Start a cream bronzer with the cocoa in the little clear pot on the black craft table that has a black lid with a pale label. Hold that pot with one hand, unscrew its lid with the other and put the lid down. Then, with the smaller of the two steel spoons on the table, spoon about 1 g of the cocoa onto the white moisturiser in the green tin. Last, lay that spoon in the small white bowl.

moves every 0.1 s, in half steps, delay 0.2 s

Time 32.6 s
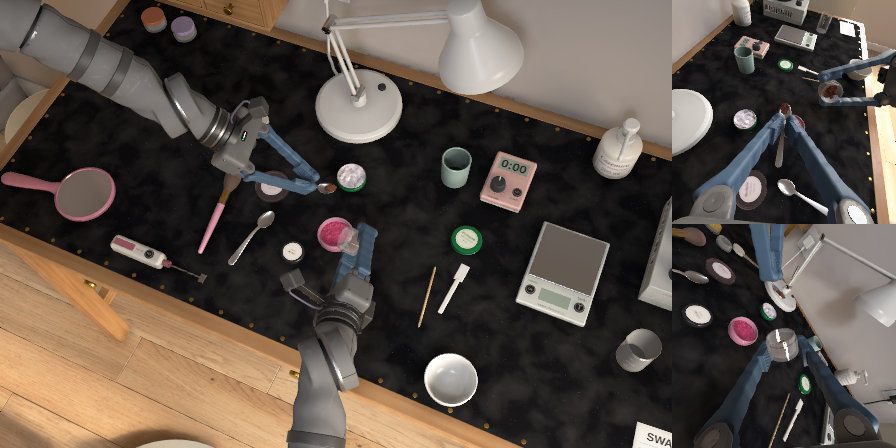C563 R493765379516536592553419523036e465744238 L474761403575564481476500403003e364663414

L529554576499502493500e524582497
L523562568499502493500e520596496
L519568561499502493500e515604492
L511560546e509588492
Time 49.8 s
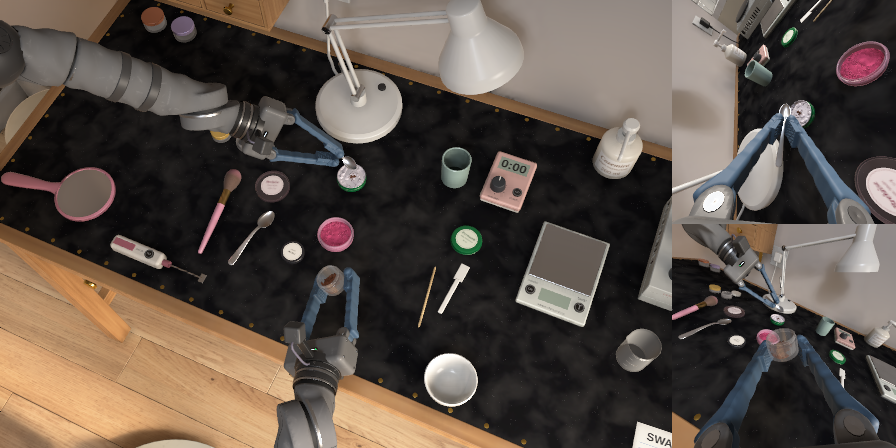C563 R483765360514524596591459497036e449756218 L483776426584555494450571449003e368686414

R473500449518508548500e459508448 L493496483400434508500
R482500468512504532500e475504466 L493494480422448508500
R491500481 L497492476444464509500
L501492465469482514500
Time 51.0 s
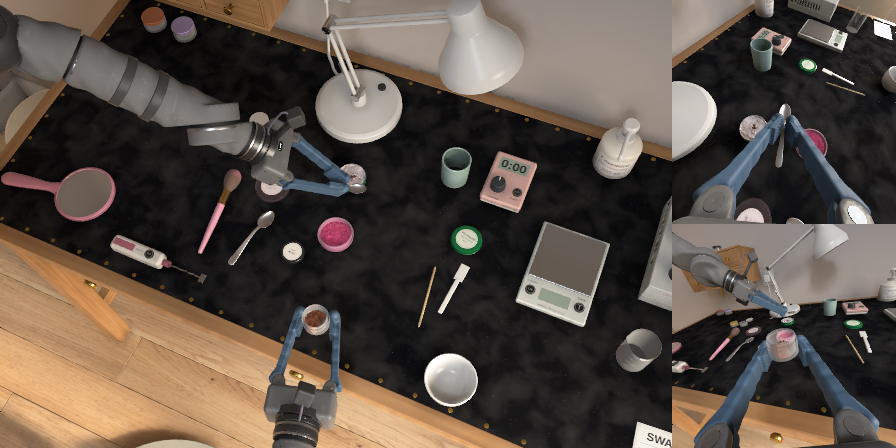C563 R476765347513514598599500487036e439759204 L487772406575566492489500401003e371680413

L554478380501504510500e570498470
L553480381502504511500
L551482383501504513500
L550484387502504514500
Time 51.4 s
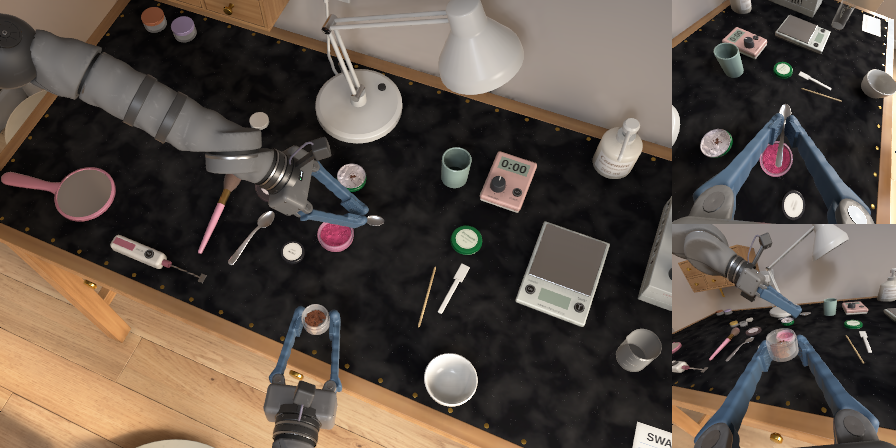C563 R476765347513514598599500487036e439759204 L495769388570571491487500401003e378682411

L550486387502504514500e591476446
L551486383503504516500
L552488377505504517500
L553488373505504517500
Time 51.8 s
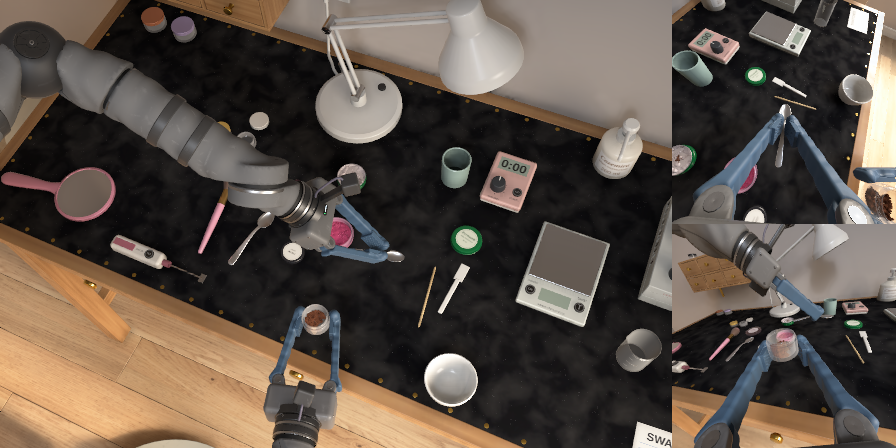C563 R476765347513514598599500487036e439759204 L502766370565575490485500401003e390680404

L555488372505504517500
L555488374503504516500
L553488379503504516500e586486401
L548490388503506516500e577490403
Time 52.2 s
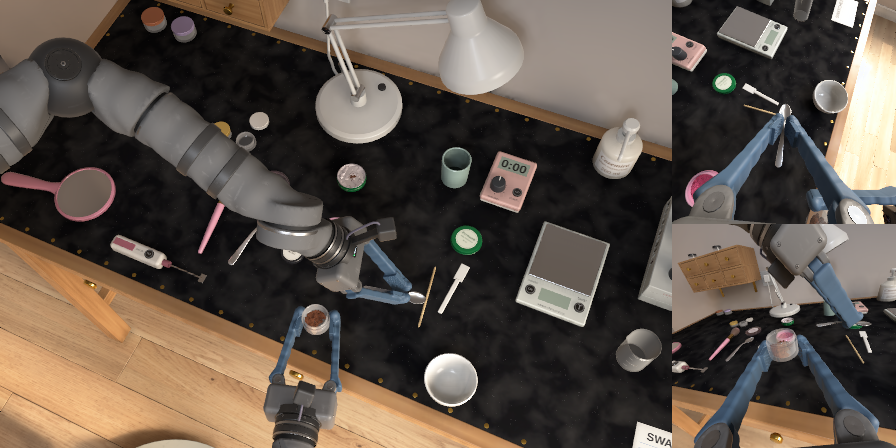C563 R476765347513514598599500487036e439759204 L512764349557582490483501402003e409676389

L543492401502506514500e565492408
L533494420502504514500e552498420
L525496438501504513500
L515510460502504511500
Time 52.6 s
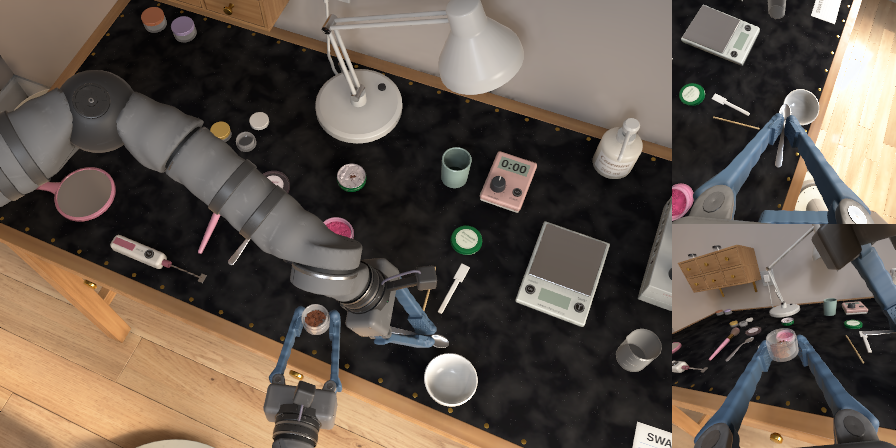C563 R476765347513514598599500487036e439759204 L519763332549586490480500402003e420675374

L510524478501504510500
L505524490501502507500
hold
L502506499
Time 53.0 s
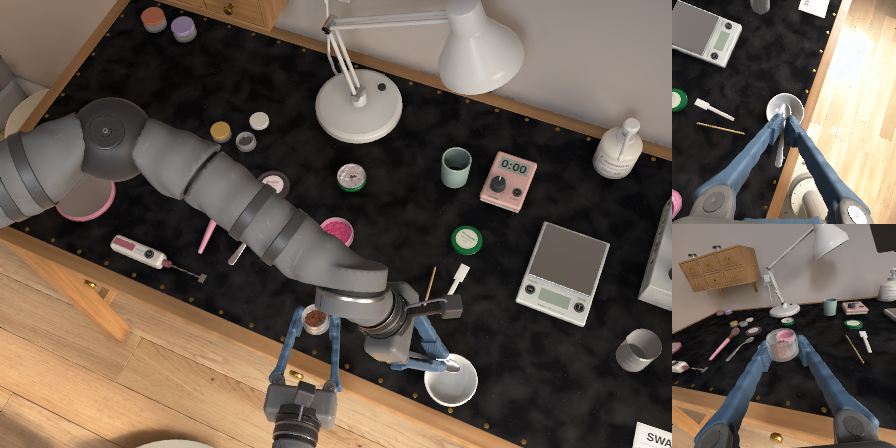C563 R476765347513514598599500487036e439759204 L521764326544589490478500402003e423676368

hold
hold
hold
hold
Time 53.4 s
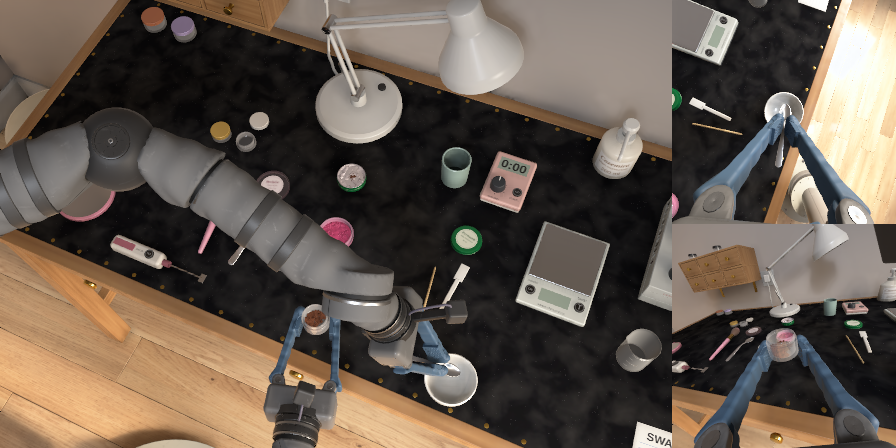C563 R476765347513514598599500487036e439759204 L522766326543590490478500402003e424678367

L504524499501500504500
L510546496502500506500
L514566495502500509500
L516568497502500509500
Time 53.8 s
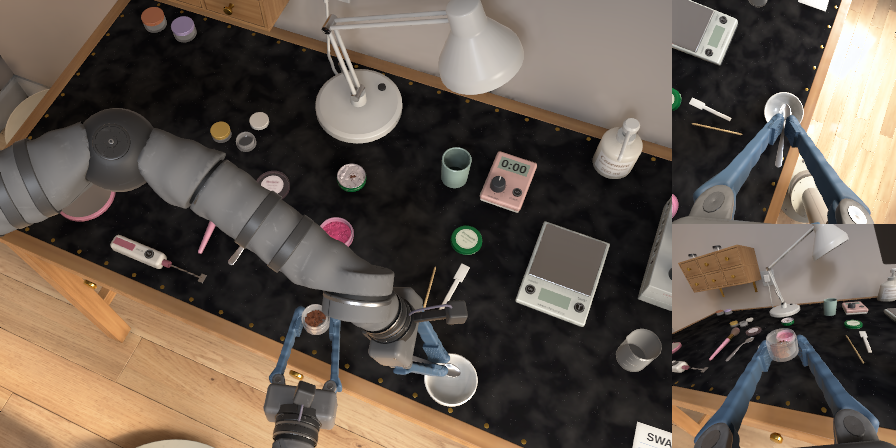C563 R476765347513514598599500487036e439759204 L522767326542590490478500402003e425680365

L513558497
L510544496
L506530498
L504522499
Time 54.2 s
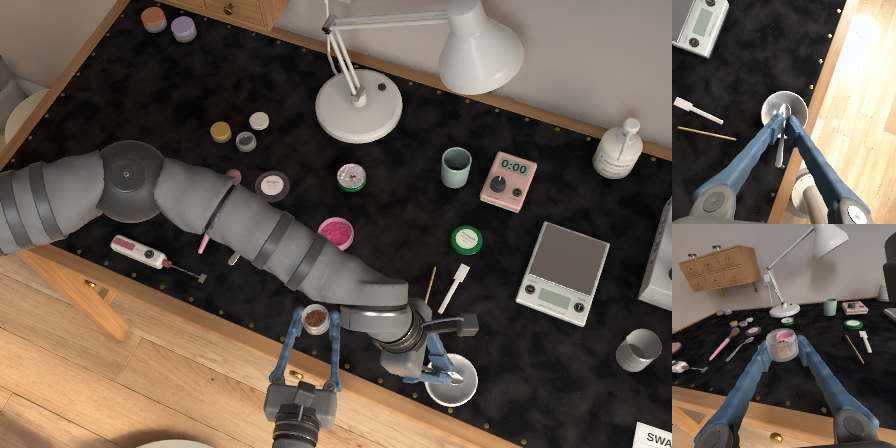C563 R476765347513514598599500487036e439759204 L524776325538592491478499403003e426686359

L504516502
L503512500
L502508499
L502504499500500500511
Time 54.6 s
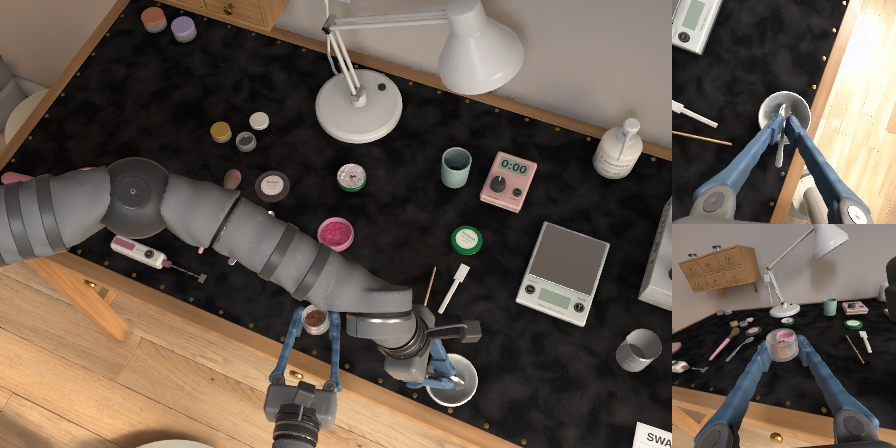C563 R476765347513514598599500487036e439759204 L525780325538592491478500402003e427690357

hold
hold
hold
hold
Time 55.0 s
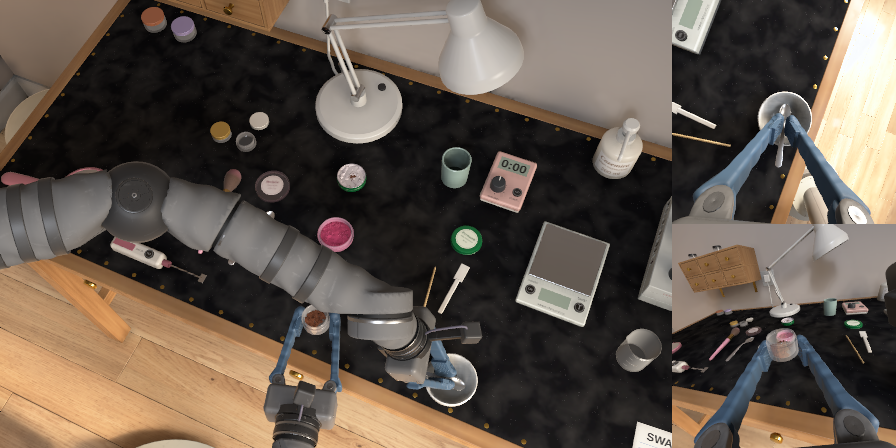C563 R476765347513514598599500487036e439759204 L525781325538592491478500402003e427691356

hold
hold
hold
L494490500
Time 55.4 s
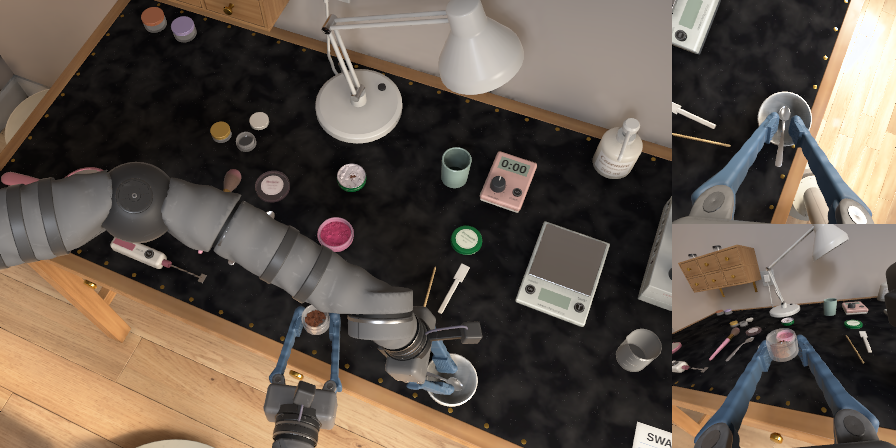C563 R476765347513514598599500487036e439759204 L525781325538592491478500402017e427691356

L490480501
L484466503
L481454506500500500507
L481440509500500503500
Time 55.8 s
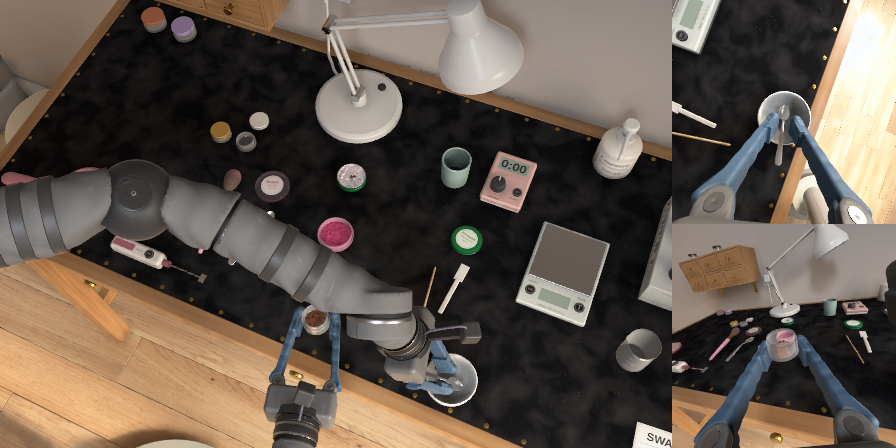C563 R476765347513514598599500487036e439759204 L525780324538592491478500403017e427689357

L481426512501500507517
L480404517503500516500
R501500502 L479388521506500524509
R509500508500492500500 L477378525508500533500
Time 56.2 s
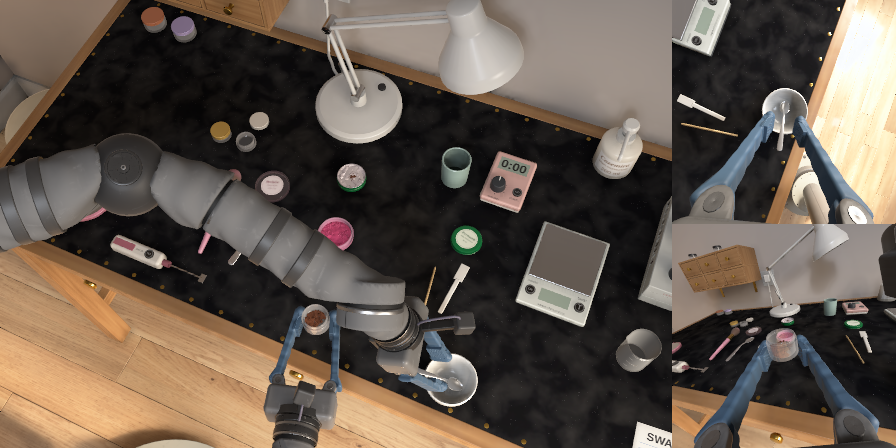C563 R476765347513514598599500487036e439759204 L521771326537593492478500402034e426680363

R522500516500484500500 L475382530508500536508
R534500518499476498500e637426502 L476408527507500532500
R543504518497474500500 L476438527504500526500
R544502517497474500500 L476464524503500521500
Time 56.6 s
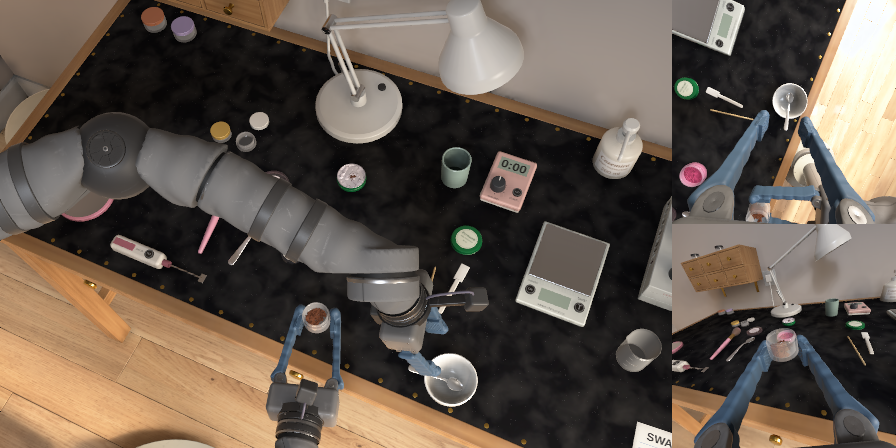C563 R477765348509514599600500491036e450754204 L518753330522597496478501402051e427668358

R548500521498472501500 L471480536503500519504
R555498529500464500500 L455490561505500517500
R563496535501456502500 L438496587505500517504
R566494538503452500500 L424500604505500517500
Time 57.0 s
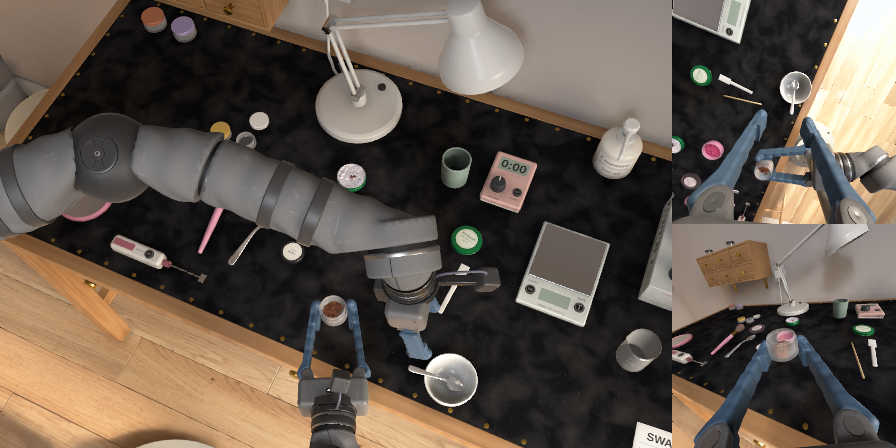C563 R484766351495515599600500505036e459749210 L514747335511599497478500402055e427666357

R561492536503456500500 L424502601503500516503
R552492529503462500500 L438506584502500511500
R537494521500472500500 L455508561
R522496513 L474512534500500506500
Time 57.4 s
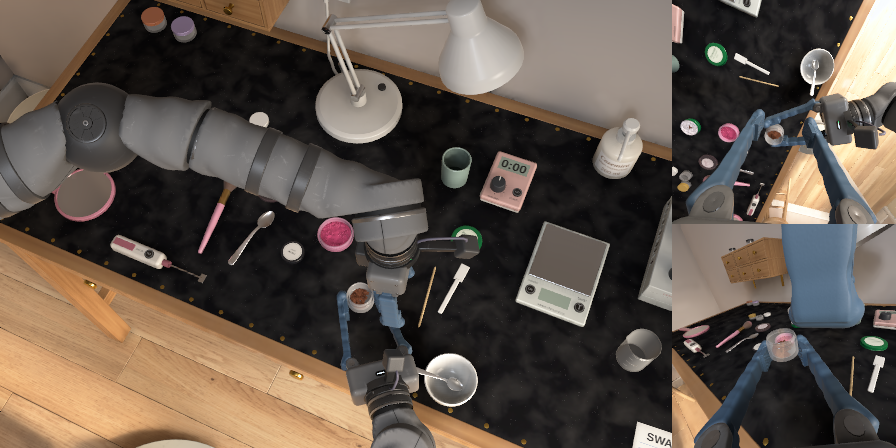C563 R493765356474514595596500526036e465746224 L505747348504600499478500402062e423663366

L488514516
R504500502500498500500
hold
L500502500
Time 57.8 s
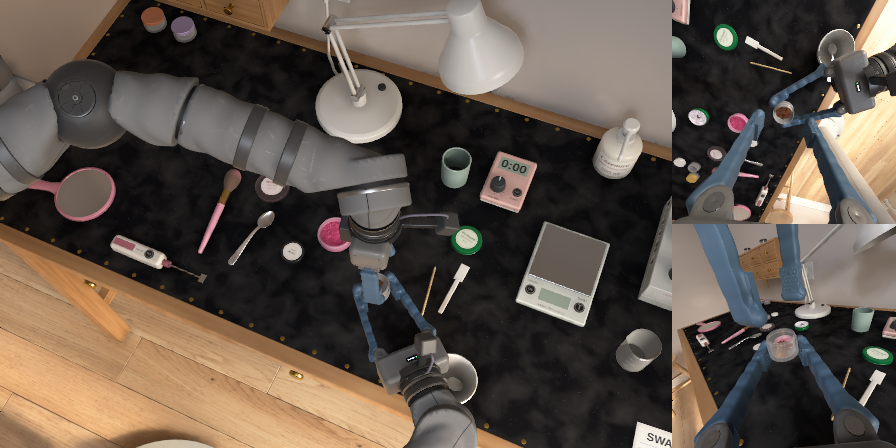C563 R498765359462514592593500538036e470740236 L500749355500600500478500402062e420663372

hold
hold
hold
hold
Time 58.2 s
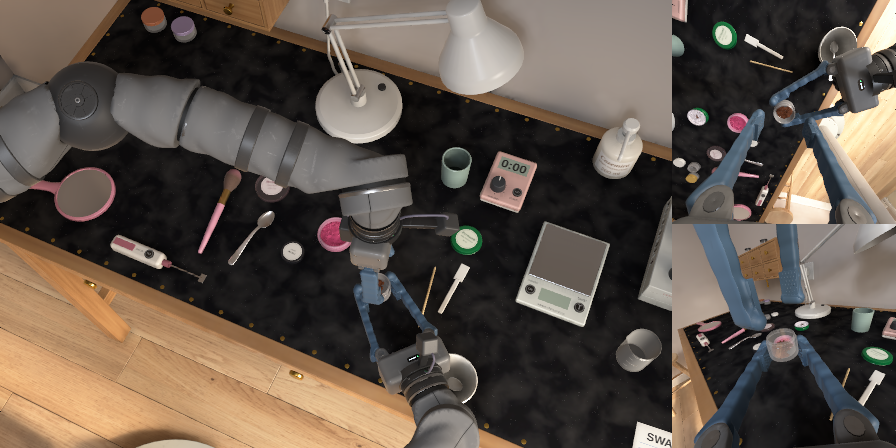C563 R498765359462514592592500538036e470741236 L499749355500600500478500402062e420663372

L500510500
L500520500
L500530500
L500536500
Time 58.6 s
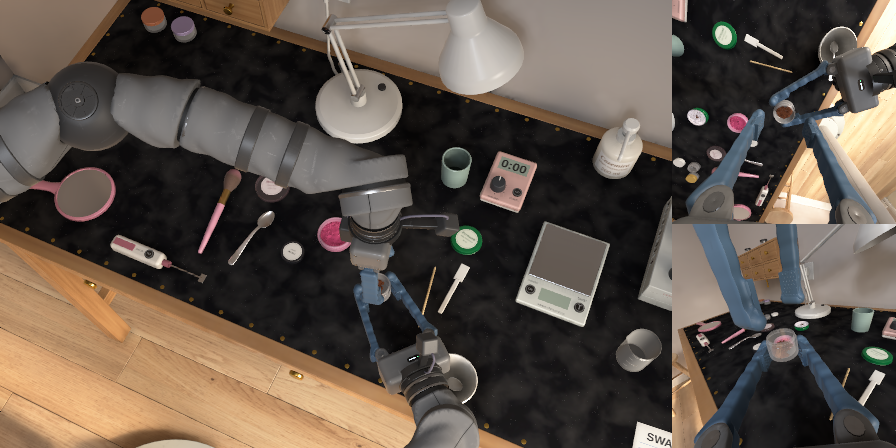C563 R498765359462514592593500538036e470741236 L499749355500600500478500402062e420663372

L500534500
L500532500
L500524500
L500522500
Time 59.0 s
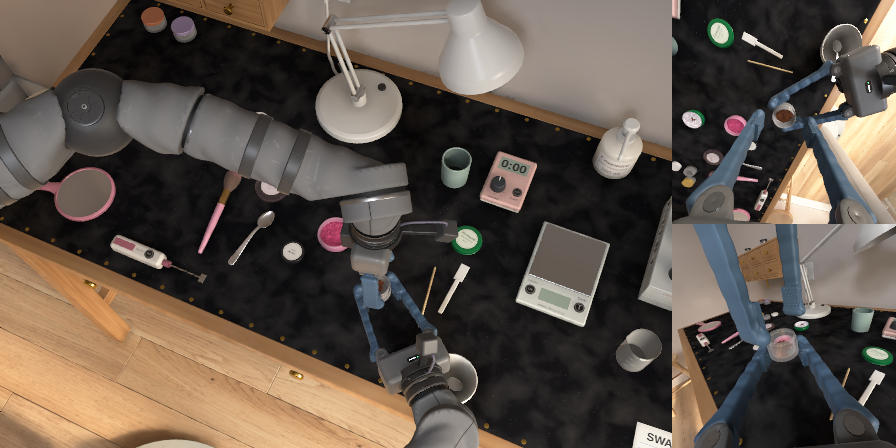C563 R498765359462514592593500538036e470741236 L499754355500600500478499402062e421666371

L500518500
L500514500
hold
L500504500
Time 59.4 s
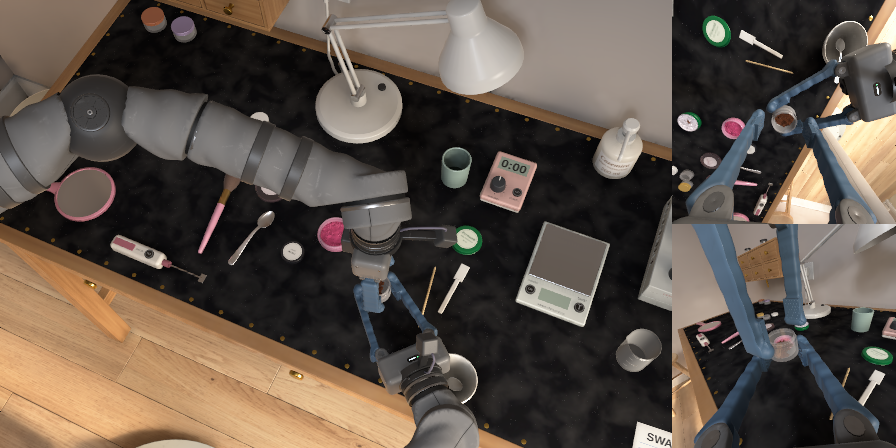C563 R498765359462514592593500538036e470741236 L499758355500600500478500402062e421669371

hold
L500502500500500500469
L500500500
hold
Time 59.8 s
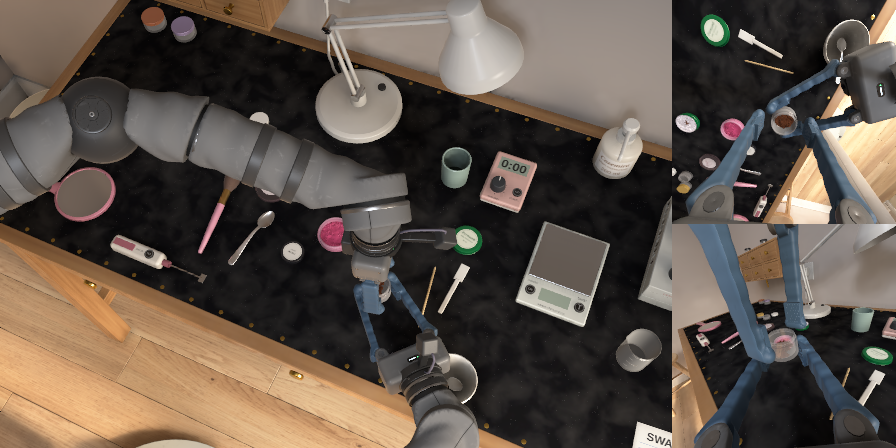C563 R498765359462514592593500538036e470741236 L500759355500600500478500402062e421669371

hold
hold
hold
hold
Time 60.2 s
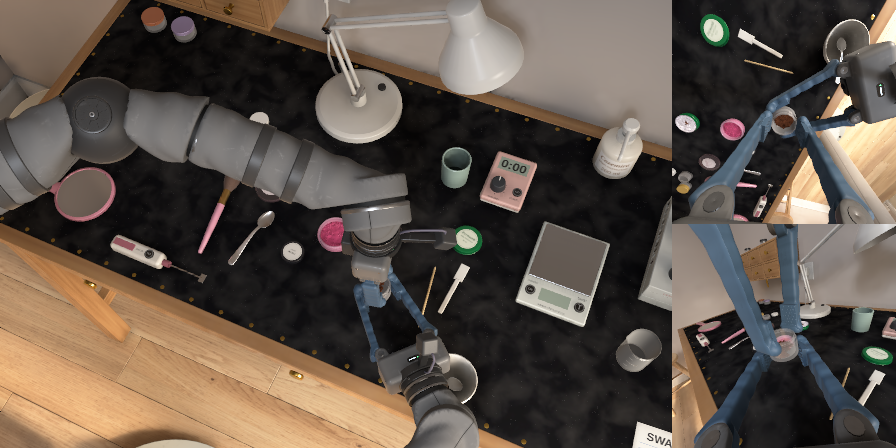C563 R498765359462514592593500538036e470741236 L499759355500600500478500402037e421669371

hold
R500500500500500500529 L500500500500500500490
hold
hold
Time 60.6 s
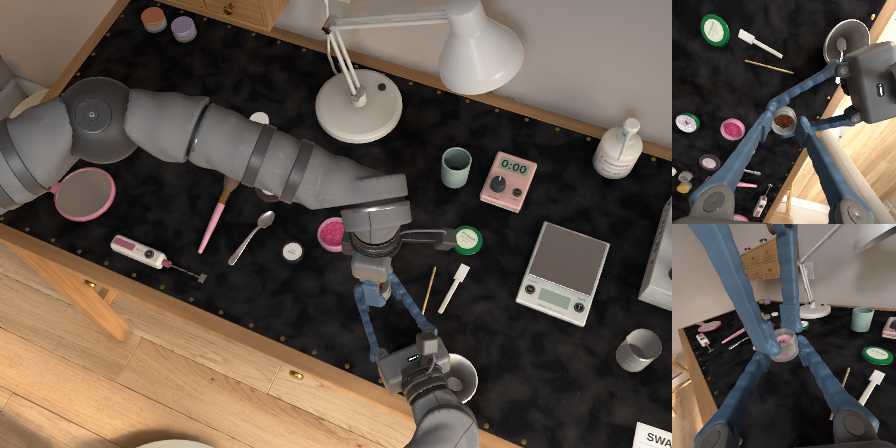C563 R498765359462514592593500538036e470740236 L499759355500600500478500402037e421669371

hold
hold
hold
hold
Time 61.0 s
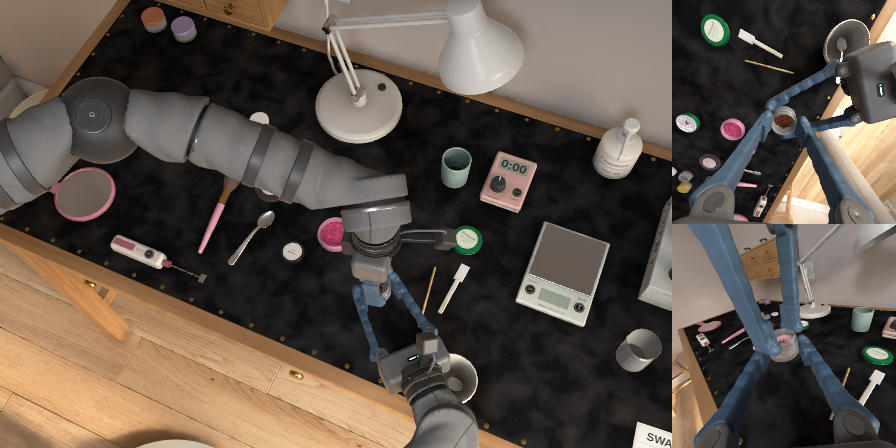C563 R498765359462514592593500538052e470740236 L499759355500600500478500402037e421669371

R504498489
R510496475
R518494454
R525492441
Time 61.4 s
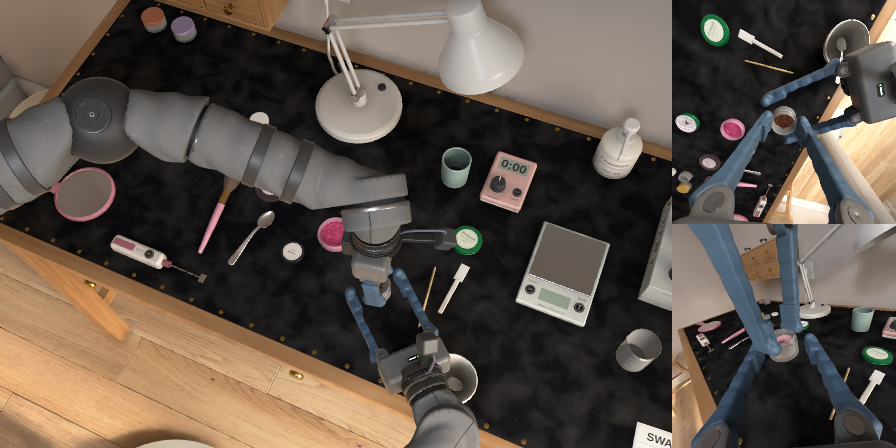C563 R498765359462514592593500538065e470741236 L499759355500600500478500402037e421669371

R529486430
R532480421
R535472416 L500516500500490500500
R537464412 L500538500500474500500
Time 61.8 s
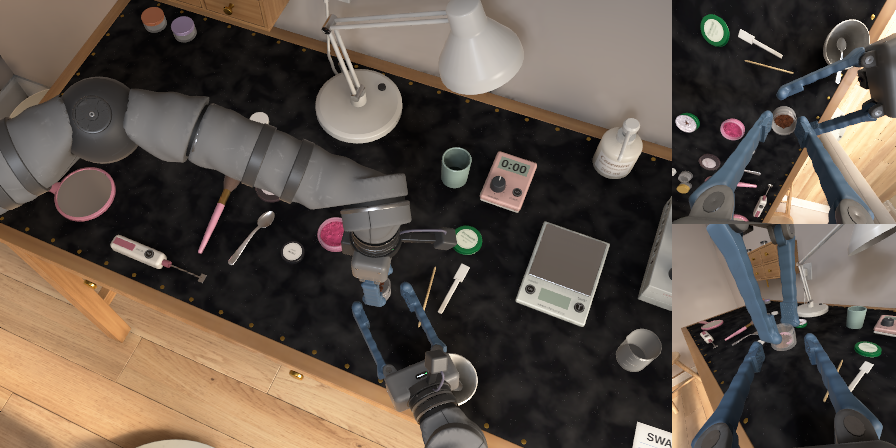C563 R501764351463514592593500538065e471740230 L499759355500600500478500402037e421669371

R534462417 L500564500500462500500
R529466427 L500582500500456500500
R522474449 L500588500500464500500
L500588500
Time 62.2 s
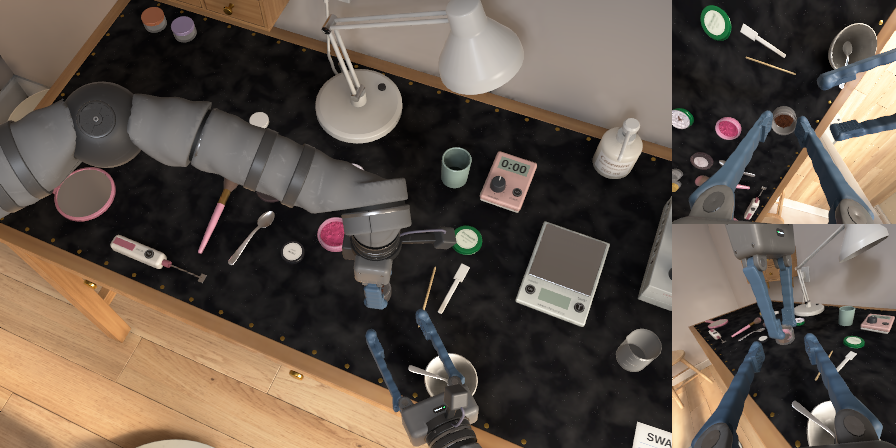C563 R507759338463514592593500538065e473738219 L500763355500600500487499401037e422672371

R505494488 L500576500
L500564500502496499500
L500548500
L500536500
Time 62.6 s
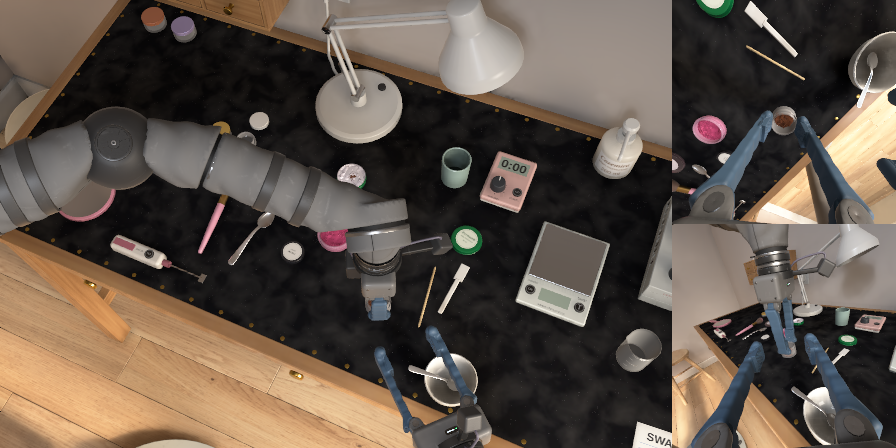C563 R509756332463514592593500538065e474737214 L499776355499600499503499400037e423681368

L500524500
L500516500
L500510500
hold
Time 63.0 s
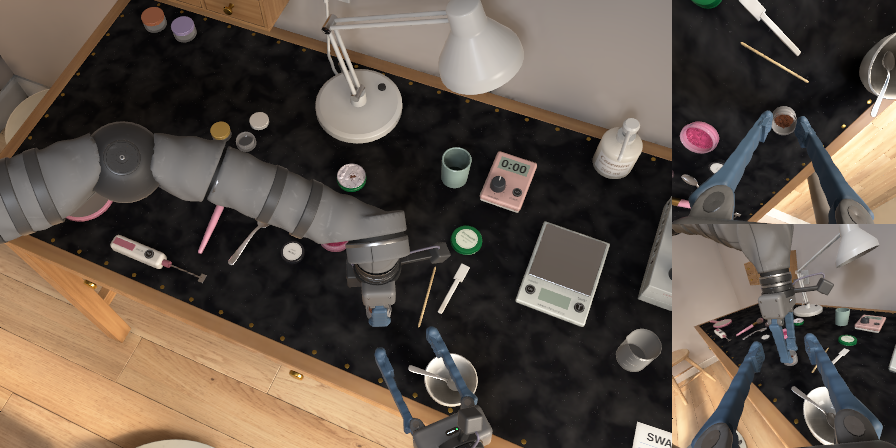C563 R509756331462514592593500538065e474737214 L499783355500600500504500400037e423685367

hold
hold
hold
L500502500500500500525
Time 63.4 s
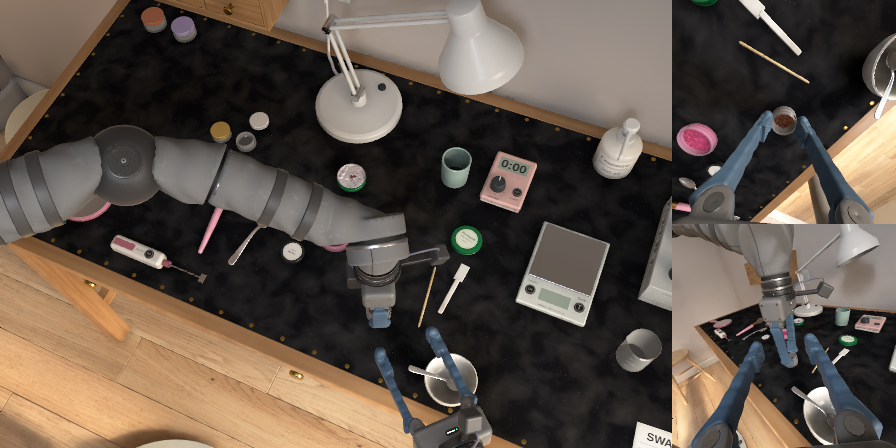C563 R509756331462514592593500538065e474737214 L500784355500600500503500400037e423686367

hold
hold
hold
hold
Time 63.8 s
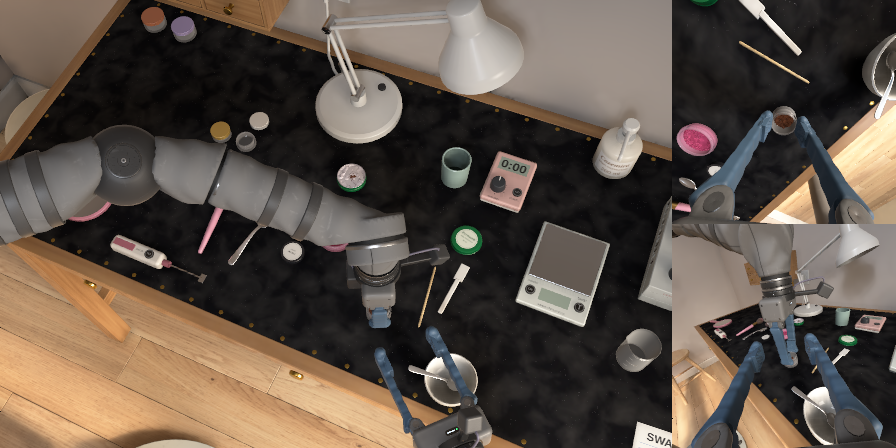C563 R509756331462514592593500538065e474737214 L500784355500600500503500400037e423686367

hold
L500496500
L500484500
L500468500
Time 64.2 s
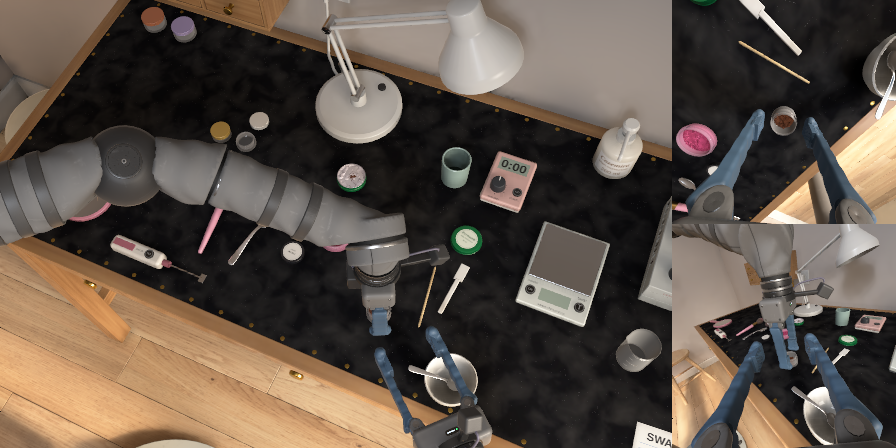C563 R509756331462514592593500538065e474737214 L499784355500600500503500400062e423686366

L500450500
L497436500
L487418501
L477402501
